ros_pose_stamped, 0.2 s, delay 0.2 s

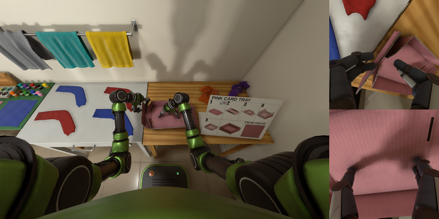R 518 -35 16, 1 -1 -100, 1 -100 1, 126, tips 0 -75 145, 12 73 147, -12 73 146. L 545 156 97, 11 -17 -98, 54 -82 20, 37, tips 0 29 129, 12 -28 131, -12 -24 130. Base. Head 0 57. Camera 100 0 770, 54 0 -84, 0 -100 0
right_pose: {position: {x: 0.5184, y: -0.0352, z: 0.0160}, orientation: {x: 1.000, y: 0.007, z: 0.003, w: 0.005}}
right_gripper: {position: 0.1261}
right_thumb: {thumb_x: 0.0000, thumb_y: -0.0749, thumb_z: 0.1453}
right_index: {index_x: 0.0115, index_y: 0.0732, index_z: 0.1467}
right_middle: {middle_x: -0.0115, middle_y: 0.0731, middle_z: 0.1465}
left_pose: {position: {x: 0.5454, y: 0.1563, z: 0.0966}, orientation: {x: 0.953, y: 0.285, z: 0.029, w: 0.098}}
left_gripper: {position: 0.0373}
left_thumb: {thumb_x: 0.0000, thumb_y: 0.0286, thumb_z: 0.1295}
left_index: {index_x: 0.0115, index_y: -0.0281, index_z: 0.1305}
left_middle: {middle_x: -0.0115, middle_y: -0.0236, middle_z: 0.1298}
base: {forward: 0.0000, left: 0.0000, turn_left: 0.000}
head: {pan: -0.001, tilt: 1.002}

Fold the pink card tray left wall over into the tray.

right_pose: {position: {x: 0.5167, y: -0.0354, z: 0.0062}, orientation: {x: 1.000, y: 0.004, z: 0.000, w: 0.014}}
right_thumb: {thumb_x: 0.0000, thumb_y: -0.0754, thumb_z: 0.1453}
right_index: {index_x: 0.0115, index_y: 0.0736, index_z: 0.1472}
right_middle: {middle_x: -0.0115, middle_y: 0.0711, middle_z: 0.1485}
left_pose: {position: {x: 0.5450, y: 0.2119, z: 0.0845}, orientation: {x: 0.955, y: 0.272, z: 0.030, w: 0.111}}
left_gripper: {position: 0.0340}
left_thumb: {thumb_x: 0.0000, thumb_y: 0.0261, thumb_z: 0.1290}
left_index: {index_x: 0.0115, index_y: -0.0256, index_z: 0.1305}
left_middle: {middle_x: -0.0115, middle_y: -0.0232, middle_z: 0.1298}
base: {forward: -0.0001, left: 0.0000, turn_left: 0.000}
